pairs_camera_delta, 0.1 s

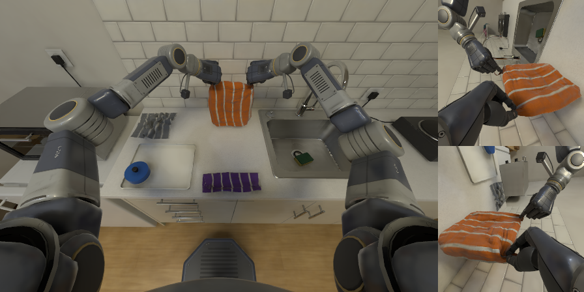R 148 -283 654, 0 -13 99, -100 -1 0, 0, tips 12 44 124, 17 54 126, 6 45 63, -10 43 56, -22 42 51. L -28 -283 653, 0 -13 99, -100 0 0, 0, tips 15 -40 125, 18 -55 127, 7 -45 63, -10 -43 56, -22 -42 51. Base. Head 0 52. Camera 1540, 0 -62 -79

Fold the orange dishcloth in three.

R: position x=+0 y=+0 z=+0 grip=+1 thumb thumb_x=+5 thumb_y=+20 thumb_z=-9 index index_x=+3 index_y=-22 index_z=-11 middle middle_x=+0 middle_y=+0 middle_z=+0 ring ring_x=+0 ring_y=+0 ring_z=+0 little little_x=+0 little_y=+0 little_z=+0 | L: position x=+0 y=+0 z=+0 grip=+1 thumb thumb_x=+2 thumb_y=-16 thumb_z=-6 index index_x=+1 index_y=+18 index_z=-7 middle middle_x=+0 middle_y=+0 middle_z=+1 ring ring_x=+0 ring_y=+0 ring_z=+0 little little_x=+1 little_y=+1 little_z=+1 | base forward=+0 left=+0 turn_left=+0.0
